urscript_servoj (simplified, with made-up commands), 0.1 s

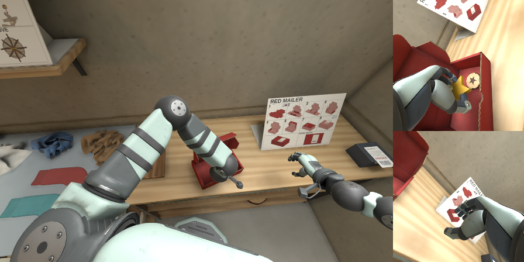R joints 124 92 42 134 29 29 -80, 440 -293 990, 25 6 -97, 94 22 26, 40, tips 13 13 105, 18 66 106, 3 66 105, -10 66 102. L joints 98 -9 53 105 60 37 16, 418 -40 866, 0 0 -100, -99 14 0, 18, tips 14 -18 91, 14 -59 92, 5 -38 52, -8 -36 46. Torso joints 799. Base. Head 14 53. Camera 126 16 1524, 58 15 -80, 25 -97 0
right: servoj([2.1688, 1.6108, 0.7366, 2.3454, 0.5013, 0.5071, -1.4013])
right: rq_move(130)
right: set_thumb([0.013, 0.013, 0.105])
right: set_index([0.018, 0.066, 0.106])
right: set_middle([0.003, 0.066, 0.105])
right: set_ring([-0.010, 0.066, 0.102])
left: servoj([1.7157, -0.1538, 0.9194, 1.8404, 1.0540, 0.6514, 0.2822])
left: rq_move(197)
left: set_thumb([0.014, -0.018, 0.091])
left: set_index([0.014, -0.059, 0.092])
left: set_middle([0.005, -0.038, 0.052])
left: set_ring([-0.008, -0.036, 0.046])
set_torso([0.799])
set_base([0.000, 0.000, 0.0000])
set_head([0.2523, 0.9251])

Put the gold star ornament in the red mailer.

right: rq_move(128)
right: set_thumb([0.014, 0.014, 0.105])
right: set_index([0.018, 0.065, 0.106])
right: set_middle([0.004, 0.065, 0.106])
left: servoj([1.7117, -0.1401, 0.9057, 1.8313, 1.0277, 0.6554, 0.2544])
left: rq_move(244)
left: set_thumb([0.014, -0.021, 0.089])
left: set_index([0.015, -0.054, 0.090])
set_base([0.000, 0.000, -0.0002])
set_head([0.2529, 0.9265])
